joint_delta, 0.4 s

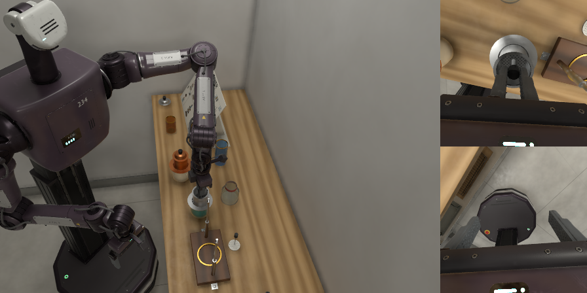R joints -9 5 -26 114 3 -104 23, 364 -91 101, 0 0 -100, 0 -100 0, 110. L joints 101 48 -126 109 -61 -2 -157, 430 233 150, 0 0 -100, 82 -58 0, 18. Torso joints 823. Base. Camera 868 -423 1211, -34 61 -72, 84 55 6

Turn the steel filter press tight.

R500500500501500500500500 L500501499502500499499515 B500500500
